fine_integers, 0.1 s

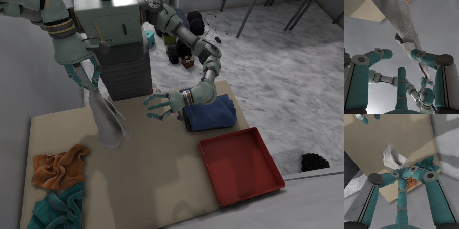R 539 -81 470, 34 6 -94, 55 -82 15, 2, tips 0 -5 146, 10 2 143, -9 7 145. L 549 76 273, -8 -97 -23, 100 -8 0, 40, tips 0 28 146, 24 -14 146, -24 -14 146. Base. Camera 886 49 897, -41 16 -90, 27 96 5
53858,-8076,47029,29020,9196,5375,167,0,-547,14606,968,213,14325,-885,674,14500,54904,7582,27343,14445,13375,-11391,3964,0,2825,14623,2420,-1397,14569,-2354,-1374,14605,0,0,0

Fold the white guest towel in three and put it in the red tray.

53801,-7998,47016,28684,10759,5543,2395,0,1967,12835,-1599,-909,12304,1948,-1133,12087,55027,6120,27618,14634,13018,-11832,4500,0,3053,14693,2686,-1494,14656,-2605,-1558,14692,1,-3,-2
